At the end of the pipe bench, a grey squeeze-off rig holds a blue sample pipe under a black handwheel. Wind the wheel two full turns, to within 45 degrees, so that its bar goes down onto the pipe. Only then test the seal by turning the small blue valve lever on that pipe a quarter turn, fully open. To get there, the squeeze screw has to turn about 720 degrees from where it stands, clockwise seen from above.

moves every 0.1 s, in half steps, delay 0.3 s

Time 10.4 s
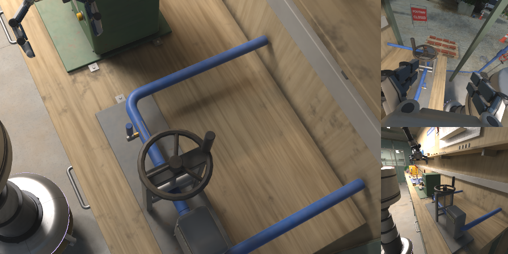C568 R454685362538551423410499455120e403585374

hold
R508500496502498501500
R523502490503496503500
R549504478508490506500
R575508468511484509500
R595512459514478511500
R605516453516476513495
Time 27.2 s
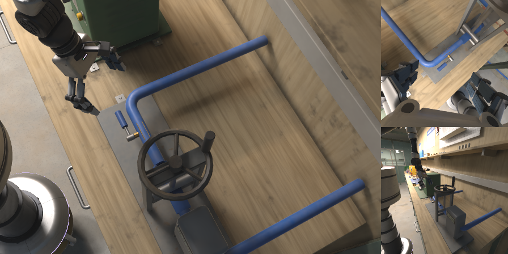C568 R466743369542589482460500408120e431604374

done
